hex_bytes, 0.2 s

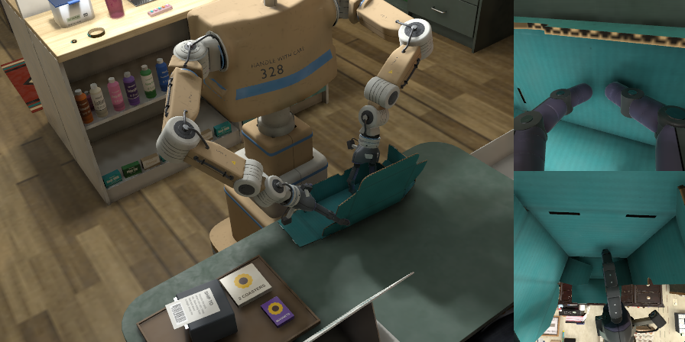R 101 1146 1214, 68 62 39, -49 -1 87, 126, tips 0 -91 134, 0 90 136. L 198 1174 1287, -19 93 -32, 82 33 47, 11, tips 0 13 145, 0 -14 147. Base. Camera 1196, -6 64 77, 100 9 0

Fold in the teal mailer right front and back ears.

80080080080080080000080084882C8007A081E800800800800800800CA5800800800800800800800800800
